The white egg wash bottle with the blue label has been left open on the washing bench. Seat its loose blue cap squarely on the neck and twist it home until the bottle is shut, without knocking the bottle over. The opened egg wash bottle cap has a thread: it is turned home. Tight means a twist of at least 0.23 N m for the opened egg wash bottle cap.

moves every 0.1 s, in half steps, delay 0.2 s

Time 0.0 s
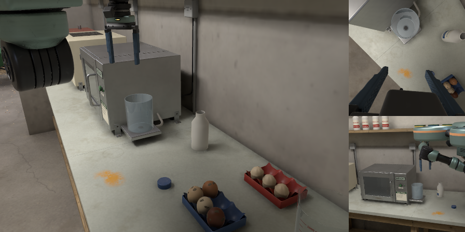C523 R457548478500600500595500469080e401497429

hold
R504504493500494500500
R513514483500486500500
R527528466500470500500
R539546445500450500500
R549556433500440500500
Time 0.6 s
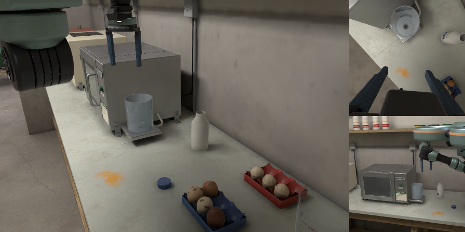C523 R460552473500600500598500482080e400497429

R551560432500438500500
R551562434500438500500
R549564433499436498500e513526519
R549566433499436498500e518534524
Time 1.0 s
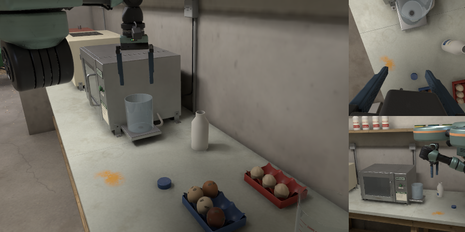C523 R471565459499600501596501527080e402497430

R548568437500438500484
R545570440500438500500
R542574442501436498500
R541578445501436498500
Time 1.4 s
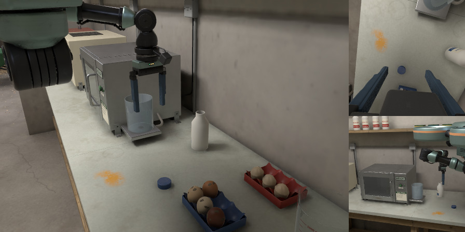C523 R481580444499600500573500568066e408502436

R538582449498436499500
R534586454498436499500
R530590461501438498500
R522588469501442498500
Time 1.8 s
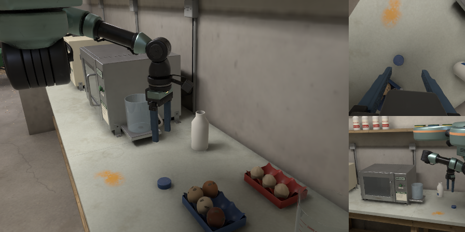C523 R490599433499600500532501595064e420510442

R514580481500446500500
R507562490500458500500
R504540495500474500500
R500520500500488500500
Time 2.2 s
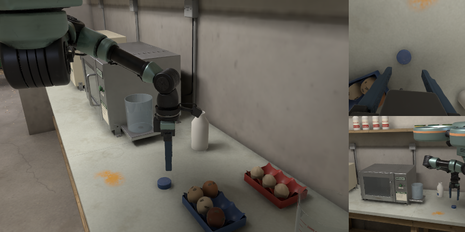C523 R493616428500600500494500600064e427521444

R499508502501496498500
hold
hold
R499498498
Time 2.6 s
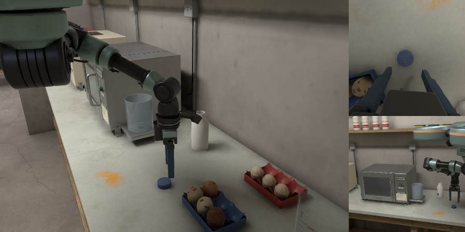C523 R493619428500600500488500599064e427523444

R489500495
R481504492
R480522490
R485540494
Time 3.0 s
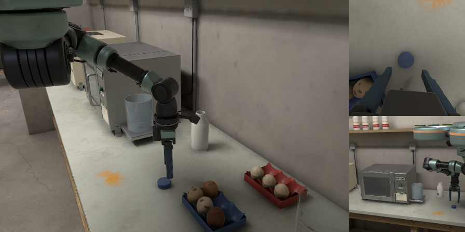C523 R491619427500600500488500599064e425523444

R493544496
R496540499501500502492
R500528500
R500516500
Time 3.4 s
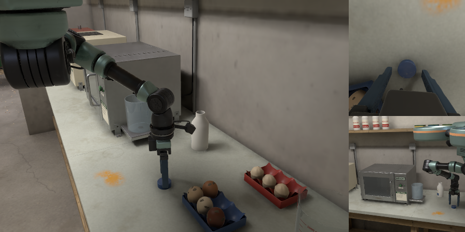C523 R489628426500600500488500599064e426528444

R500508500
hold
hold
R500500500500500500460
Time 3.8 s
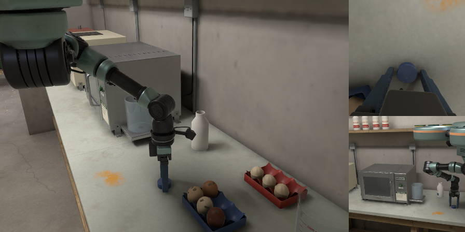C523 R489631426499600500488500599056e426530444

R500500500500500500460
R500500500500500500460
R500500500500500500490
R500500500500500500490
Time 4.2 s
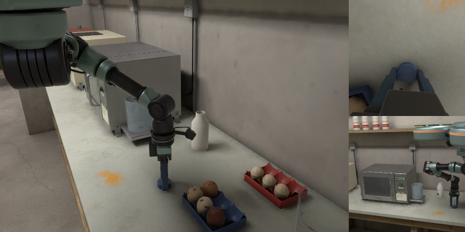C523 R489631426499600500488500599042e426530444

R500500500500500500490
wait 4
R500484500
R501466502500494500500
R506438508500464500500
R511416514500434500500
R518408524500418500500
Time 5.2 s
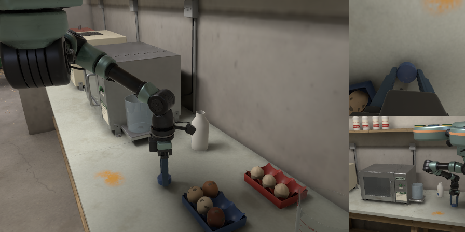C523 R490623426500600500477500597042e425526444

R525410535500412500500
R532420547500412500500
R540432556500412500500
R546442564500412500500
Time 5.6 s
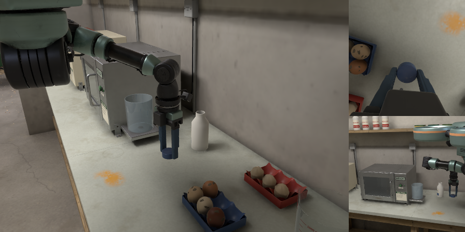C523 R495603434500600500423500563042e424518444

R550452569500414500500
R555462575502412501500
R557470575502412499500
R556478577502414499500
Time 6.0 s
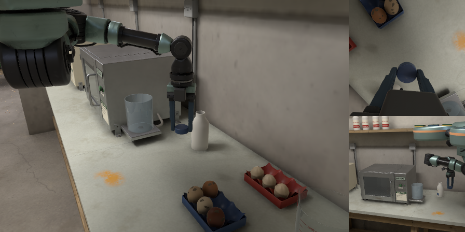C523 R506592449499600500400499501042e433515445

R558482580500414500500
R558488580500414500500
R555494577502416499500
R545496566504430499500
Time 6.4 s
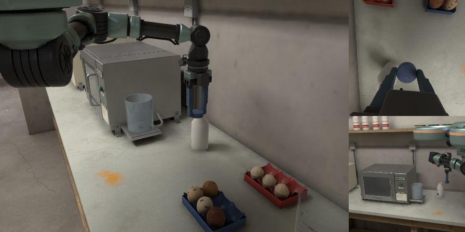C523 R519588466499600499421499439042e448515445

R535498552502446501500
R523500536502464501500
R515500521502478499500
R505500510502490499500
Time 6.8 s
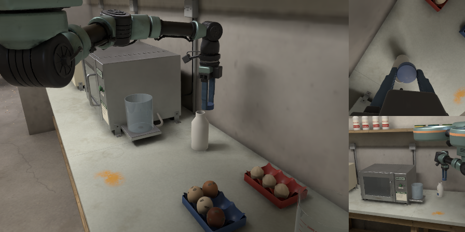C523 R528587477499600500454499411042e462517442

hold
R499500502500500500500
hold
hold
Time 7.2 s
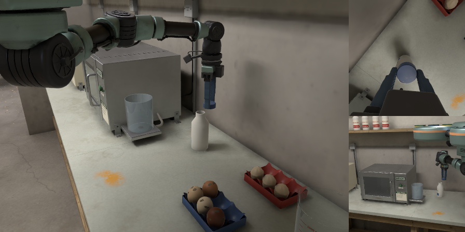C523 R528587479500600501458500409042e463517442

R493502502
R488502507
R477500514
R470502518
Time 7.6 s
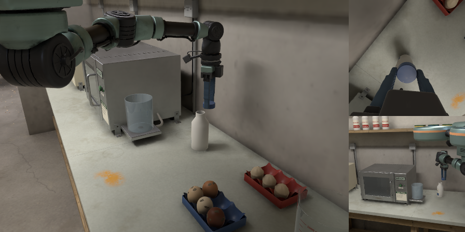C523 R527587479500600500458500409042e462517442

R472512517
R480524511
R489524507
R497518503
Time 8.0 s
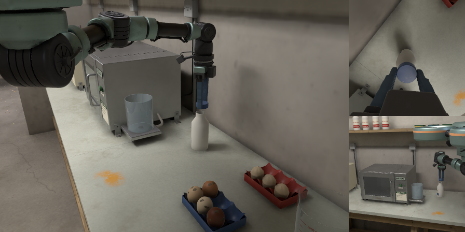C523 R521590483500600500458500409042e458518443

R500514500
R501514498498500499500
R501514498
R502514501500500500500
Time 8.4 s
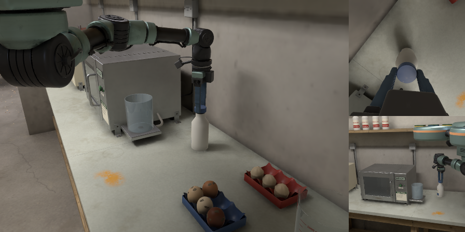C523 R521594483500600500458500409042e458520443

R500516500
R500522500
R498526499
R498530499
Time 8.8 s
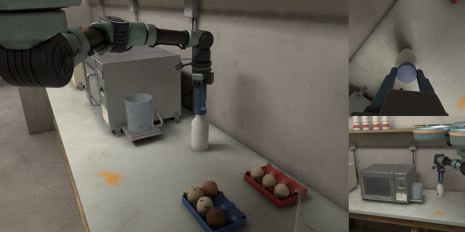C523 R521595483501600501458501409042e458521443

R499530498
R501526498
hold
hold
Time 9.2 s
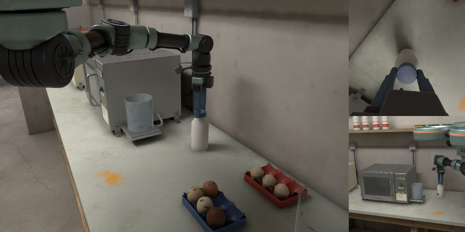C523 R521598483500600500458500409041e458522443

hold
R500518500499512502500
R501524498500528500500
R499528498500554500500
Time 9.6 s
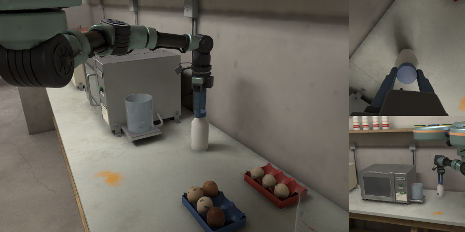C523 R521598483500600500455500411041e459523443

R499530498498578501500
R499532498498586501500
R498532499499588502500
R498526499499590502500
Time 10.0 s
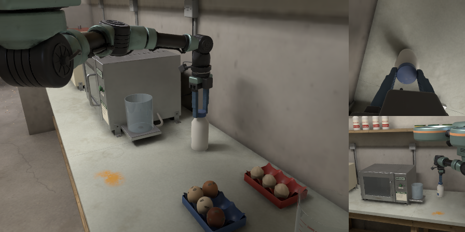C523 R521599483500600500417500444042e458523443

R498526499499588502500
R500526500499588502500
R500526500498590501500
R500526500498590501500
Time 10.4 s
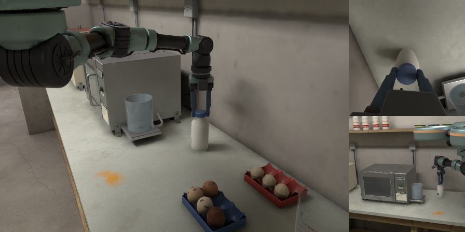C523 R521599483500600500400500507041e459524443

R500526500500588500500
R500526500500588500500
R500526500499590502500
R500526500498590501500
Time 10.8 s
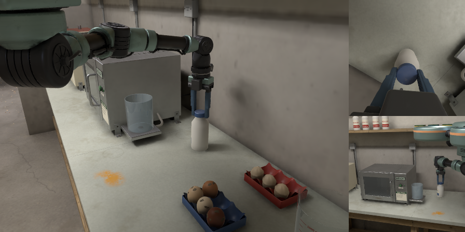C523 R521599483500600500426500567041e458524443

R500526500498588501500
R500526500499588502500
R500526500499590502500
R502526501499590502500
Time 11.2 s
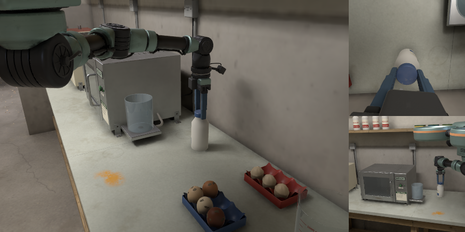C523 R521599483500600500484500599041e458525443

R502526501499590502500
R502526501499588502500
R502526501500584500500
R502526499498566499500
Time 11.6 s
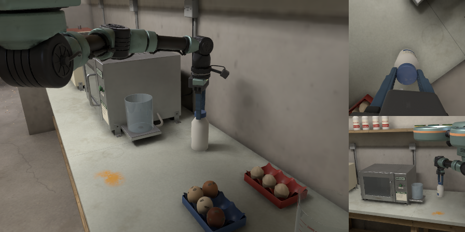C523 R521599483500600500549500587041e459525443

R502524499499544502500
R502524499499524502500
hold
hold
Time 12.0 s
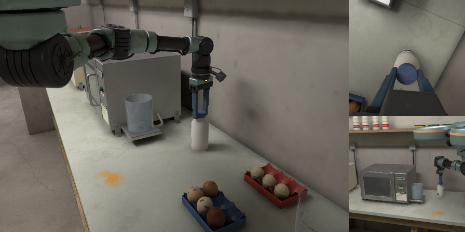C523 R521599483500600500576500565041e459525443

R501524498498510499500
R501524498498522499500
R501524498499538502500
R501524498499554502500
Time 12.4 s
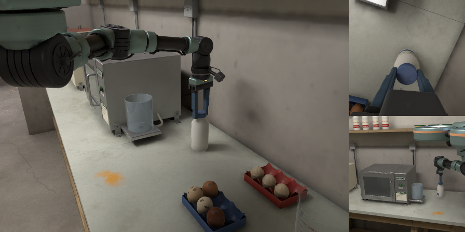C523 R521599483500600500581500559041e458526443

R501524498498562501500
R501524498498564501500
R501524498500564500500
R499524498500562500500
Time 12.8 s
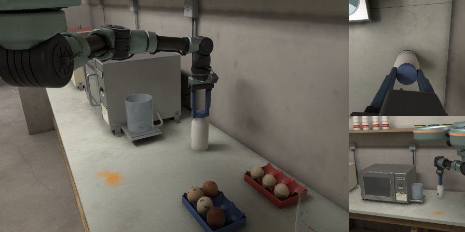C523 R521599483500600500598500519041e458526443

R499524498498548501500
R499524498498532501500
R499524498499518502500
hold
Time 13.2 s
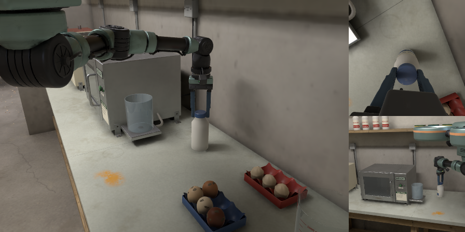C523 R521599483501600500599500484041e458526443

hold
R501514498
R501504498498502501513
R501502498
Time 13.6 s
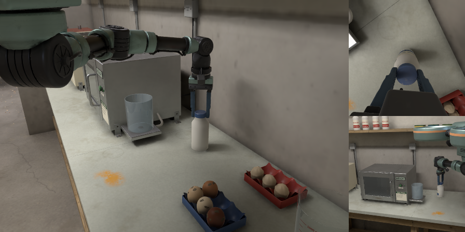C523 R521599483500600500598500482041e458526443

hold
hold
R500498500
R499492502
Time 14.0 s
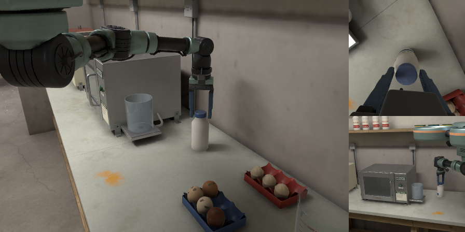C523 R521600483500600499598500481054e458526443

R499484502
R500476500
R500470500
R500476500
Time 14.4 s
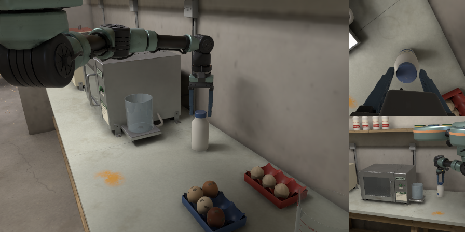C523 R521596483500600499598500481054e458524443

R500488500
hold
R500498500
R500500500500500500475
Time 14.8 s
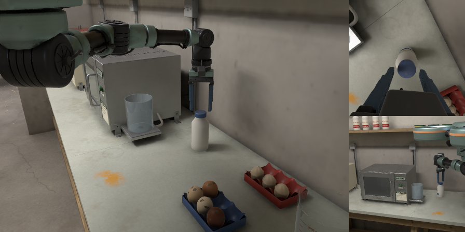C523 R521593483500600499598500481054e458522443

hold
hold
hold
hold
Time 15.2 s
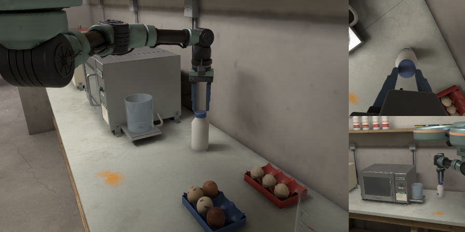C523 R521593483500600499598500481029e458522443

R500502500
R500504500
R500508500
R500512500
R500514500
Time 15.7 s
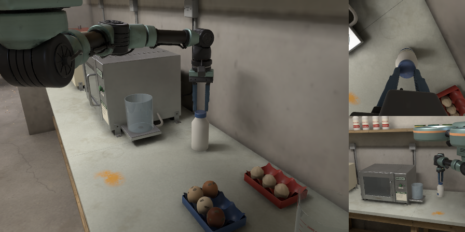C523 R521594483500600499598500481029e458523443

R500512500
R500512500
hold
hold
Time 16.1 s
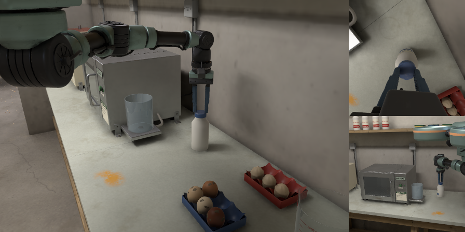C523 R521595483500600500598500481029e458523443

R498520499
R498526499
R499530498499504502500
R499534498499508502500
R499534498498520501500
R499534498498534501500
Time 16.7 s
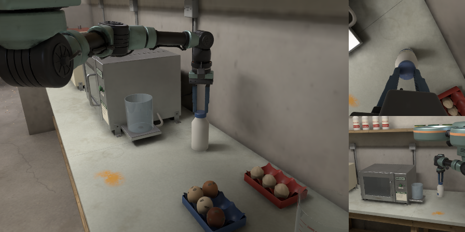C523 R521595483500600501598500479029e458523443

R499534498498538501500
R499534498498532501500
R498534499498520501500
hold
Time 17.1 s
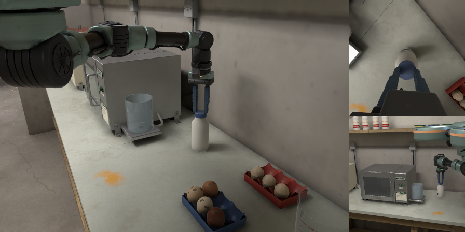C523 R521595483501600501590500457029e458524443

hold
R499538498
R499540498
R499542498498506501500
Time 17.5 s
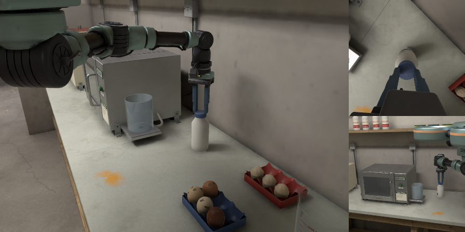C523 R521595483501600501589500454029e458524443

R499542498498512501500
R499542498497516503500
R499542498497518503500
R499542498498512501500
hold
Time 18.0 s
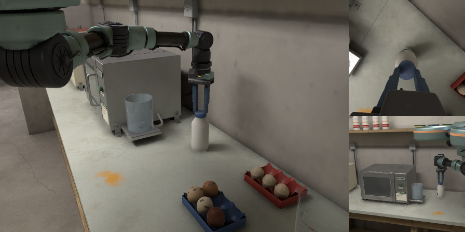C523 R521595483500600501585500448029e458524443

hold
R498522499
R498504499
R496488499
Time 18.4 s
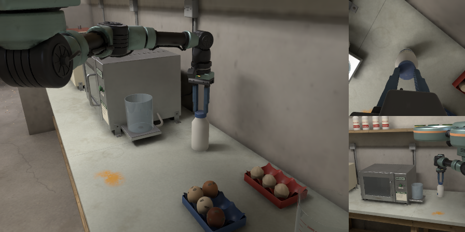C523 R521595483501600501584500445029e458524443

R492474493500502500540
R474458476500502500540
R454450459500500500540
R438456448500500500534
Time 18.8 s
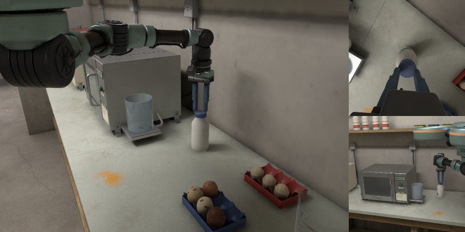C523 R520591482500600500583500444038e453520444

R432466442
R435476443
R444482450
R460490465
